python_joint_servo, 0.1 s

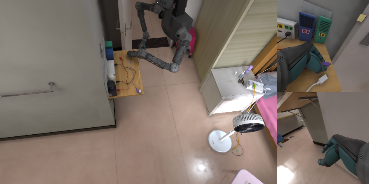R joints 34 71 -101 128 -49 -32 160, 301 -121 546, 6 74 -67, 100 -8 0, 14, tips 15 27 124, 15 68 126, 6 43 74, -10 40 66. L joints 46 32 -38 102 74 -62 45, 561 19 829, -24 -72 -65, -95 30 3, 4, tips 15 -32 124, 16 -58 125, 7 -44 67, -10 -42 60. Torso joints 112. Base. Camera 1180 1245 2357, -26 -43 -87, -87 49 1
right.servo_j([0.595, 1.237, -1.756, 2.237, -0.859, -0.563, 2.793])
right.gripper.move(0.014)
right.move_thumb(0.015, 0.027, 0.124)
right.move_index(0.015, 0.068, 0.126)
right.move_middle(0.006, 0.043, 0.074)
right.move_ring(-0.010, 0.040, 0.066)
left.servo_j([0.798, 0.560, -0.662, 1.777, 1.285, -1.078, 0.777])
left.gripper.move(0.004)
left.move_thumb(0.015, -0.032, 0.124)
left.move_index(0.016, -0.058, 0.125)
left.move_middle(0.007, -0.044, 0.067)
left.move_ring(-0.010, -0.042, 0.060)
torso.move(0.112)
base.move(0.000, 0.000, 0.000)

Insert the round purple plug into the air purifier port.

right.move_thumb(0.016, 0.026, 0.124)
right.move_middle(0.006, 0.044, 0.074)
left.servo_j([0.796, 0.566, -0.664, 1.846, 1.141, -1.076, 1.017])
left.gripper.move(0.000)
left.move_thumb(0.015, -0.036, 0.123)
left.move_index(0.017, -0.053, 0.124)
left.move_middle(0.006, -0.044, 0.067)
